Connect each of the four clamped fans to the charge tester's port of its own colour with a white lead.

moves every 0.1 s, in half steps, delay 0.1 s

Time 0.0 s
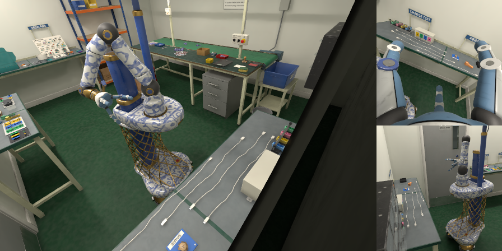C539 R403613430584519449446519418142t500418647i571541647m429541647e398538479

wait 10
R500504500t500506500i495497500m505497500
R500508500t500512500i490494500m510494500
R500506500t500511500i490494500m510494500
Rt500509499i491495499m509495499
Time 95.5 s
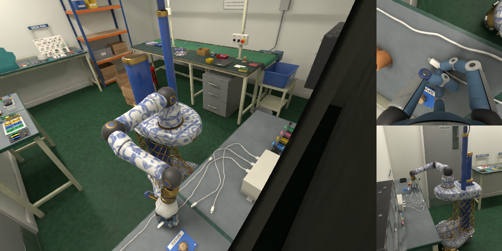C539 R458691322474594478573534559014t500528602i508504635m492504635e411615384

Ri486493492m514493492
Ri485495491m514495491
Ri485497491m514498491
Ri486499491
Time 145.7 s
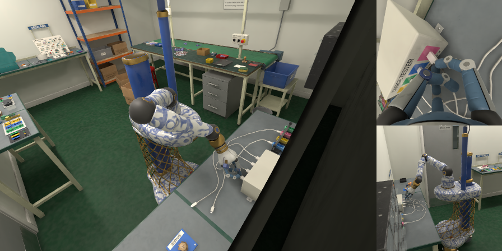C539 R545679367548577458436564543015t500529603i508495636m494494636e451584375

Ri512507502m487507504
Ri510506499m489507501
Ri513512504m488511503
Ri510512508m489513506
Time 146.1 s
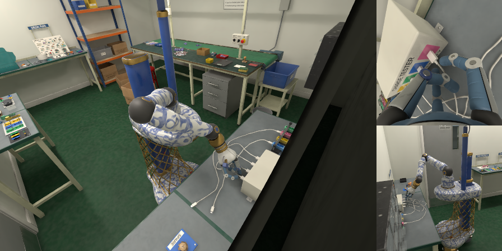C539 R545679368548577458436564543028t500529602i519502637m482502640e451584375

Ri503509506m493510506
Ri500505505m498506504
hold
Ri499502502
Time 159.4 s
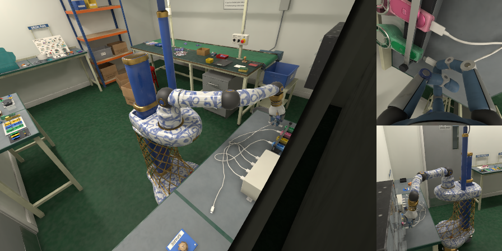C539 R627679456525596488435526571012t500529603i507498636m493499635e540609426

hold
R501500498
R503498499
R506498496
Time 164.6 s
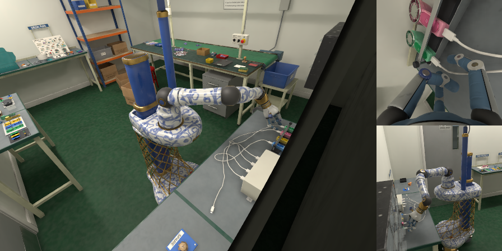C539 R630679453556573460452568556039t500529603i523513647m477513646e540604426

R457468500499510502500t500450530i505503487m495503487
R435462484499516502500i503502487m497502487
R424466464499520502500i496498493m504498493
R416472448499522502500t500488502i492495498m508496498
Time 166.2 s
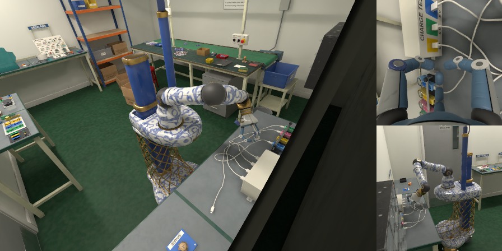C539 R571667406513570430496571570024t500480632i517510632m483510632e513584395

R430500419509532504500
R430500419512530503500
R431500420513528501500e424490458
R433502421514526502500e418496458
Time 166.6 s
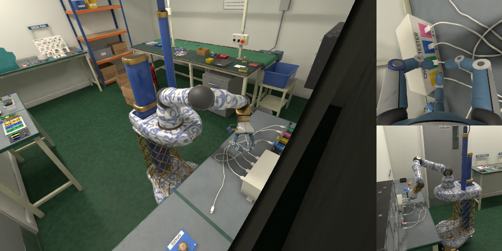C539 R557667391498574433509567574026t500479632i518510633m482510633e502582388

R431504420517526501500e412496462
R431506420518524499500e408496466
R430506417519522497500e404500471
R432508418519520495500e404506476
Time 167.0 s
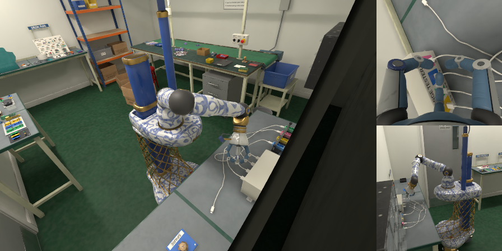C539 R542668374487582444524558578026t500479632i518510633m482510633e484581380

R434512419519518495500e408508482
R431516420517510496500e410512487
R431520420515504495500e411514491
R435528421515500495500e419522492
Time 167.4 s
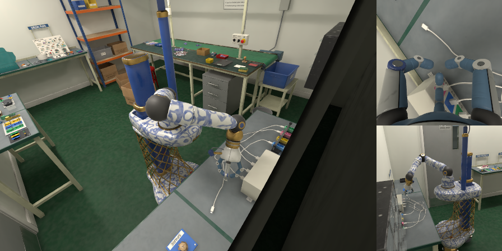C539 R526672355484590459535544582026t500479632i518510633m482510633e459584375

R441536424512500496500e436528493
R451544434510500498500e451534493
R463548448506500496500
R480548466503498497500
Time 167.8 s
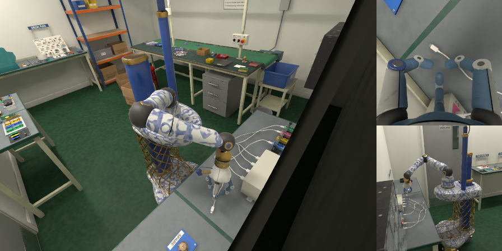C539 R514680340486593467536536586026t500479632i518510633m482510633e448590373

R492542484
R499524493500500500500
hold
hold
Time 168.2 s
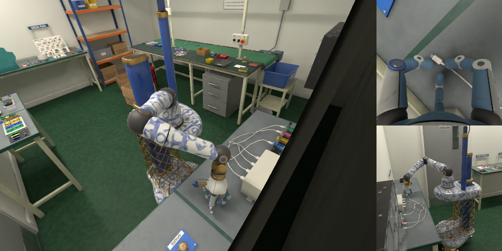C539 R512687337487594469536534587026t500479632i518510633m482510633e448594372

hold
hold
Rt500504504
Rt500514506
Rt500520497
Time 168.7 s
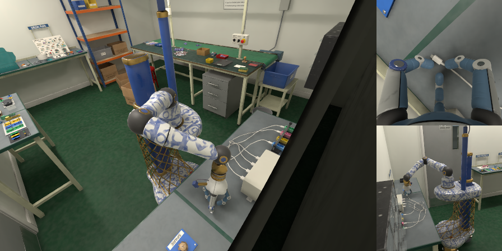C539 R512687337487594468536534587022t500484637i518510633m482510633e448594372

Rt500527484
Rt500526481
Rt500523478
Rt500518479
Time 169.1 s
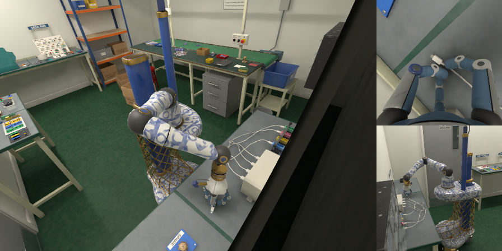C539 R512687337487594468536534587021t500514620i518510633m482510633e448594372

hold
hold
R500502500t500502498
R498506499500502500500
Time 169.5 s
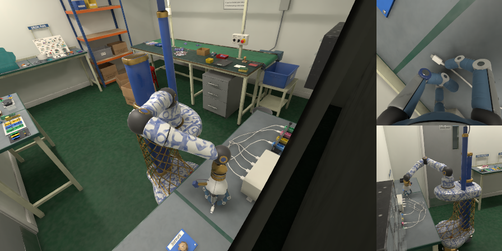C539 R512687337487594468536534587030t500528602i518510633m482510633e448594372

R496510498
R496512498500502500500
R498512499500502500500
R500510500
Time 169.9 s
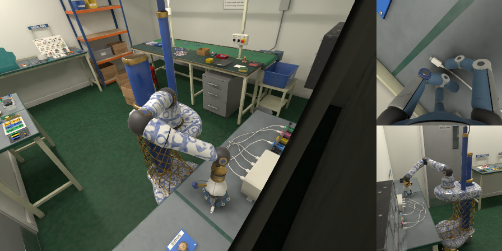C539 R511689337486594469538534586031t500529602i518510633m482510633e448595372

R500510500
R500510500
R500508500
R500500500
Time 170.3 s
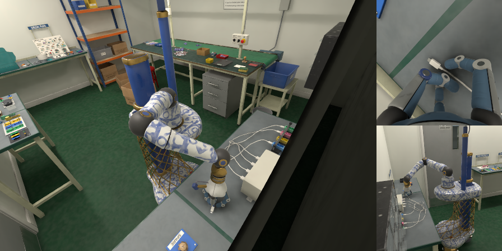C539 R511691337486594469538534586030t500529602i518510632m482510632e449596372

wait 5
R500498500
hold
hold
hold
Ri490495502m509494502
Ri490494502m510494502
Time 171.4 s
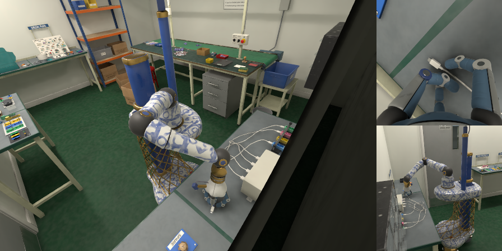C539 R511691337486594469538534586030t500529602i518510633m483510633e449596372

Ri490495502m511494500
Ri490494500m513493495
Ri487493495m513492493
Ri487494493m514492492
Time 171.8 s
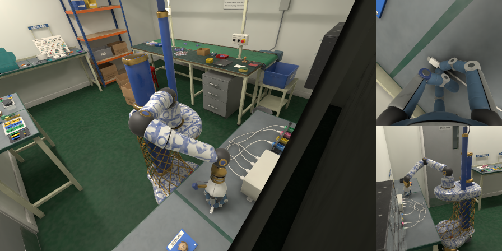C539 R511691337486594469538534586014t500528602i508502636m493503635e449596372

Rm514494491
Rt500500499i488500494m514497491
hold
hold
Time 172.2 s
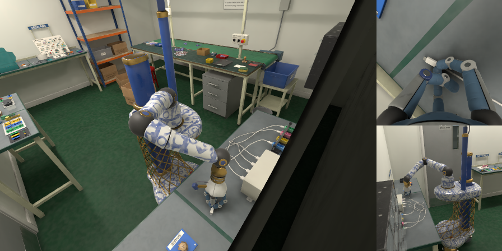C539 R511691337486594469538534586012t500528602i507498636m494499635e449596372

Rt500500501
Ri488501494
hold
hold
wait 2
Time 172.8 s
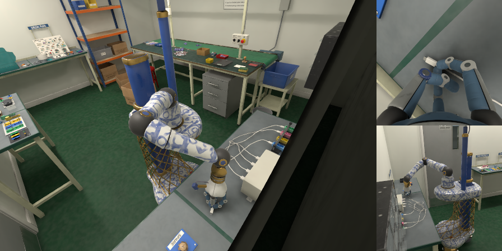C539 R511691337486594469538534586012t500528603i507499636m494500636e449596372

hold
hold
hold
hold
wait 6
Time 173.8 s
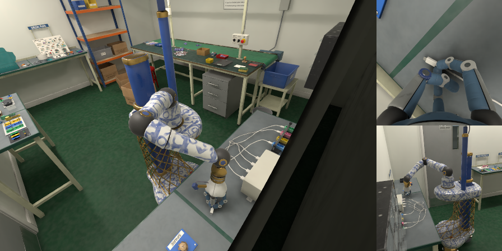C539 R511691337486594469538534586012t500528602i507499636m494500636e449596372

hold
hold
hold
hold
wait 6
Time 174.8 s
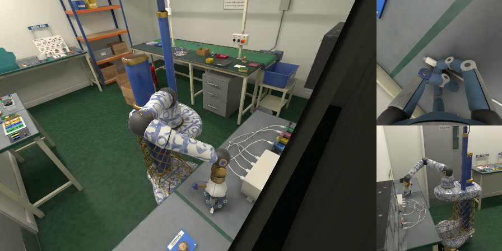C539 R511691337486594469538534586012t500528602i507499636m493500636e449596372

hold
hold
hold
hold
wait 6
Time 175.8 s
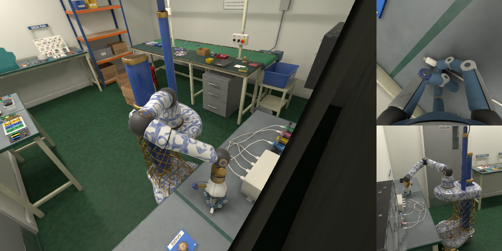C539 R511691337486594469538534586012t500528603i507499636m494500636e449596372

hold
hold
R505474509
R513448521
R522426535497500503500
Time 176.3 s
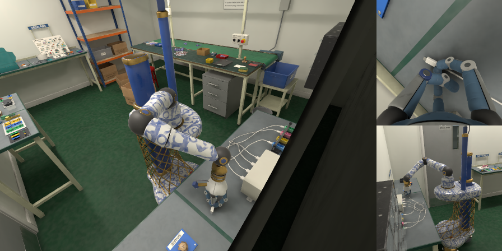C539 R512687338486594468538534586012t500529602i507499636m493500636e449594372

R531416545494500504500e522448515
R540412555489500506500e534444518
R544418561486500507500e546448519
R552428567486496507500e559452520
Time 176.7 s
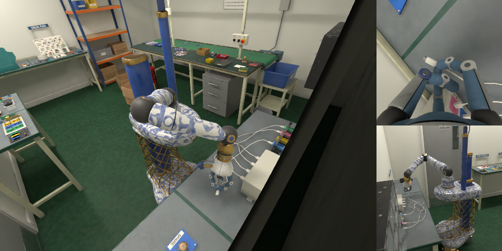C539 R520668349483591461536542583012t500528602i507499636m493500636e455580377

R558440574484490508500e567458521
R563452578484482508500e573466522
R568462582484476508500e578474521
R570474583485474505500e580482522
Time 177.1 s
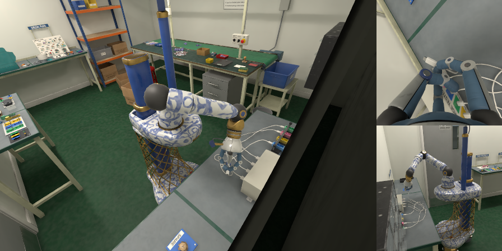C539 R534657365484584449524554581012t500529602i507499636m493500636e470573381

R572486584486472503500e580490522
R573496584490468502500e576500521
R573502584495466502500e571506521
R572506584500464500500e565510520
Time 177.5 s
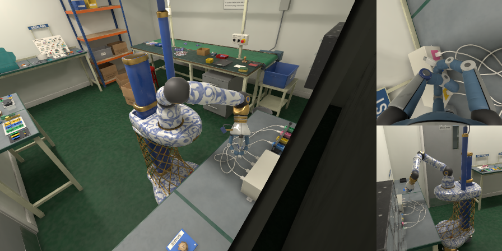C539 R548655381494580440507560579012t500529602i507499636m494500636e483572385

R569506585503464499500e557510519
R564508585506462500500e550512516
R562510586513462501500e544516514
R556512590516464502500e540518512
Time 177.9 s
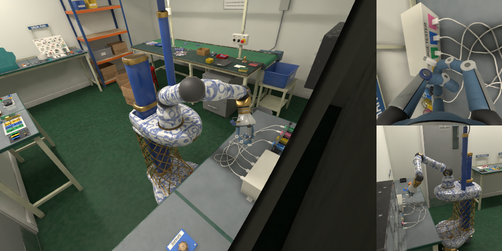C539 R564657401510582444483557580012t500528602i507499636m494500636e498575390

R548514593517464505500e539522512
R535518594519466506500e534524507
R525526592521466507500e532528507
R535536584520466508500e540538508
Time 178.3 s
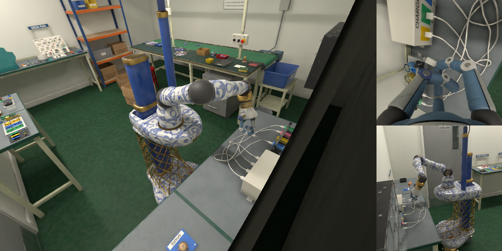C539 R572660419518588457463547580012t500529602i507499636m494500636e505578392

R555544572520466510500e550550514
R577546555517470511500e553556518
R588548538516470509500e555560525
R590544524512474507500e549554527
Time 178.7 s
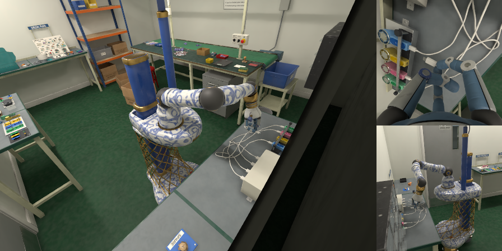C539 R585670434519594473441533574012t500529602i507499636m494500636e515588395

R583538515507478503500e546550530
R568530509504484502500
R552524504503490499500
R530512500
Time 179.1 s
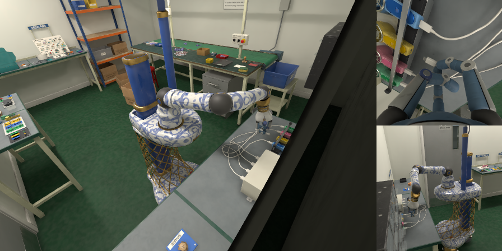C539 R601678437518596480430527566012t500529602i507499636m494500636e525598402

R510504498501498498500
hold
hold
hold
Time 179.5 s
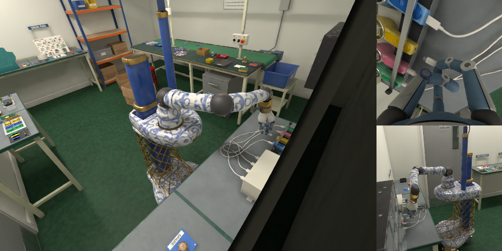C539 R604679437519596481429527565012t500529602i507499636m494500636e527600403

hold
R504498495508502497500
R510500491518506494500
R511500485524506495500
R510502487521506496500
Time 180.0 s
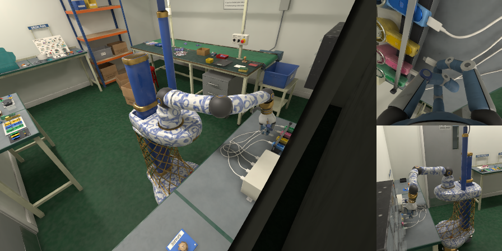C539 R605679436521597491431522569012t500528602i507499636m494500636e524602399

R509500489512504496500
R507500494
R505500498
R503500499
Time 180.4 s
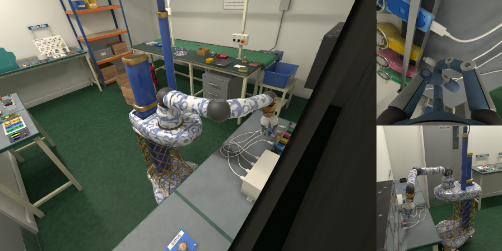C539 R607679434523597495433519572012t500529602i507499636m494500636e523604397

hold
hold
hold
R501500498
R502500496
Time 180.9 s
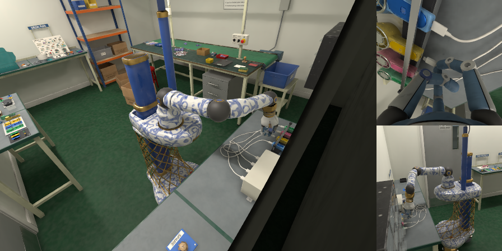C539 R607679434523597495433519572012t500528603i507499636m494500636e523604397

R504500495
R507500494
R507500494
R507498494
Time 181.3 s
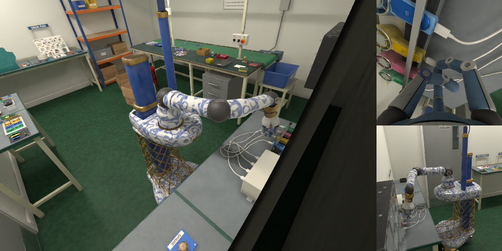C539 R608679433523597495433519572012t500529602i507499636m494500636e523604398

R508496492496500494500
R508498492489500489500
R505498493485500483500i488498493
R508498492482502480500m513493489
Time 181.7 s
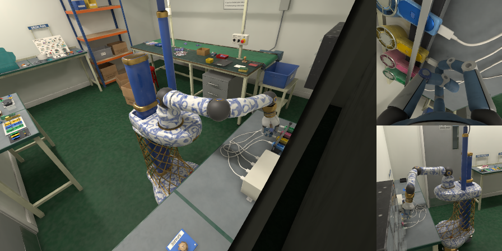C539 R609679432529595490434528570013t500528602i508503637m494504637e522602397

R508498492481502479500i487496492e496490498
R509498493483500482500t500500499e498494499
R510500491489500489500i487494491m511490489
R509498493496500494500
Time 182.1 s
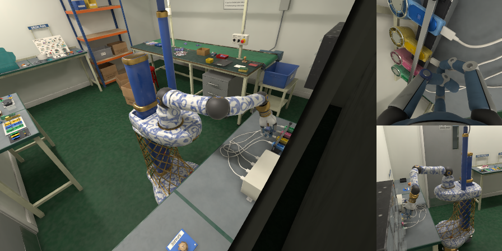C539 R609678432539590480438542566016t500528602i509505638m495507637e522600397

R509500493
hold
hold
hold
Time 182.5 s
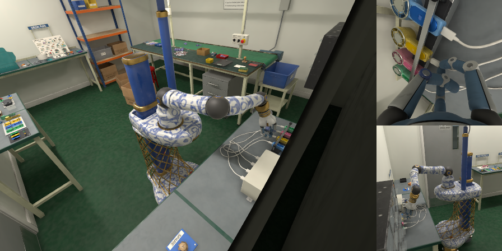C539 R609678432540589480439542567015t500528601i509504638m495507636e522600397

R503500497509500510500
R497502503518500520500
R492504510522500524500
R488504513522500524500
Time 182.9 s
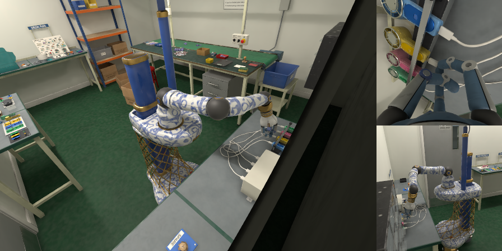C539 R608679433529595489435528570012t500528602i508498636m494501635e522602397

R491500511515500515500
R496500505i488501493m512496491
hold
Rt500500501
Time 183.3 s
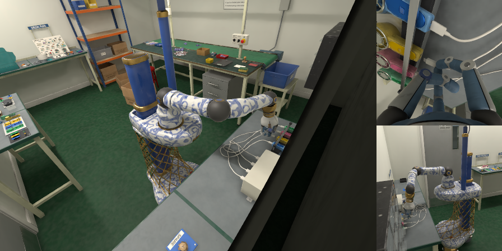C539 R607679434523597496433519572013t500528602i508497636m494500635e523604397

hold
R499500502494508500500
R499500502488518497500
R498500504487524495500
R499500502487522495500
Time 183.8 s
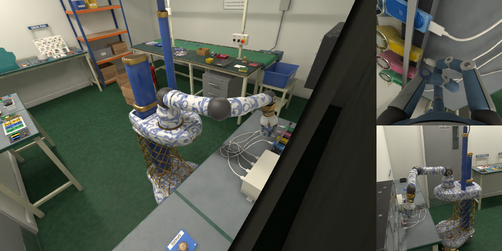C539 R606680434523597490438522575013t500529602i508497636m494500635e524602399

hold
R500500500496504500500
R500498500
hold
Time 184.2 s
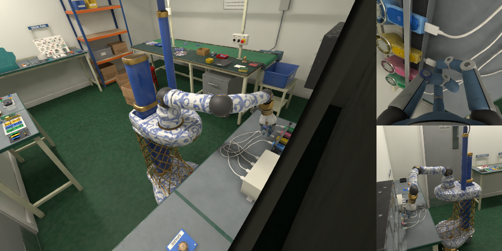C539 R606680434524595482446529579013t500529602i508497636m494500635e526600402

hold
hold
R503500497
R507500494
R507500494
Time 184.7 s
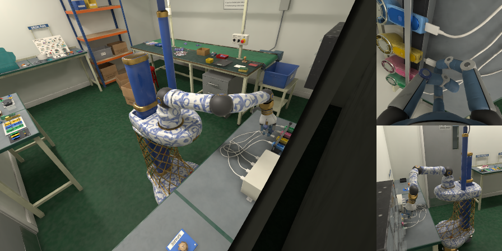C539 R607680434524595482446529579013t500529602i508497636m494500635e526600402

R507498494
R507498494
R507498494
R508498492494500493500
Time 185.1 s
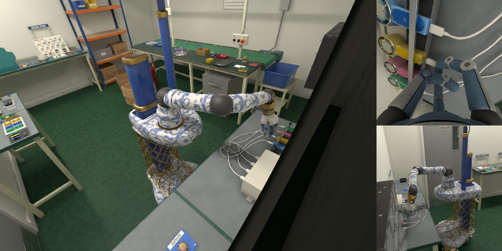C539 R608679433524595482446529579012t500528602i508498636m494501635e526601402

R508498492490502487500e495498496
R506498492485502483500
R506498490482500480500
R508498490481500479500
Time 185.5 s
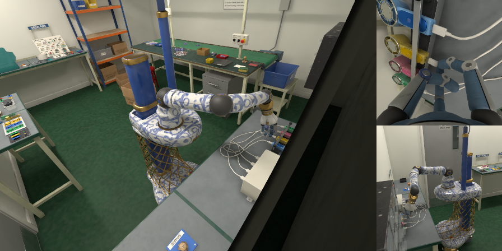C539 R609679433530592476449537578013t500529602i509501637m495504636e526600402

R508498490482500482500
R508498490488500488500
R508498490496500494500
Rt500500499i486495491
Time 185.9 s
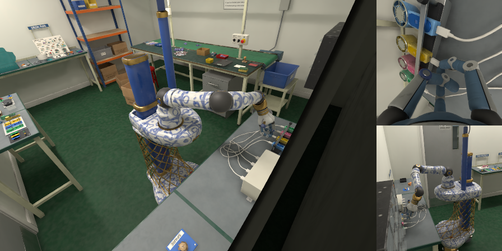C539 R609678432541585466454551573015t500528603i509503637m495506636e526597403

Ri488495493
hold
hold
R512502488489500489500
R514500486482502482500
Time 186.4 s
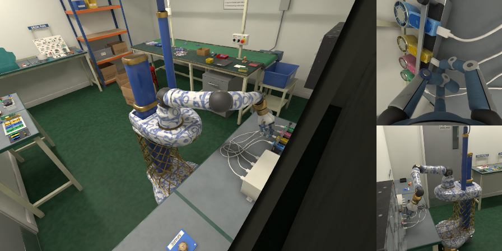C539 R609678432541585467454551573015t500528601i510503638m496506636e526597403

R514498488485500485500
R514498488492500492500
hold
hold
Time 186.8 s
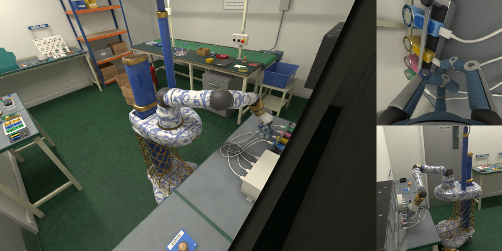C539 R610678432548578460459560568017t500528602i511505638m497508636e527596405

R517498485494500493500
R519498484491500490500
R522496483490500487500
R523496481491500490500
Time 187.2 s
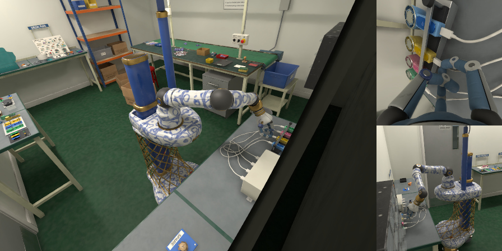C539 R610678431550576458461563567018t500528602i512506638m497509636e527596405

R523498481493500491500
R519500484t500500501
R521502487
R520502489497500497500
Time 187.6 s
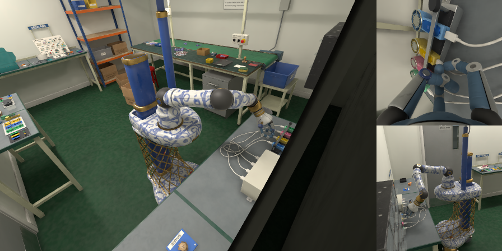C539 R611677430553572455464568564017t500529602i510512637m505497627e527596406

hold
Ri492491496
R503502499500500500500t500500499
hold
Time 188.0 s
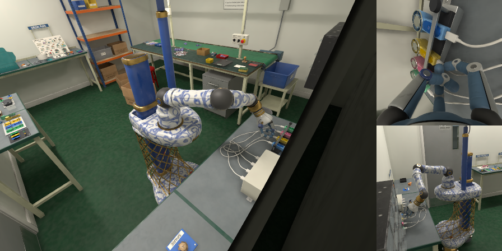C539 R611676430553571454464568564018t500528602i510513637m506497626e527596406

hold
hold
Rt500500501
Ri498497498m501499503
Ri509505498m491505511
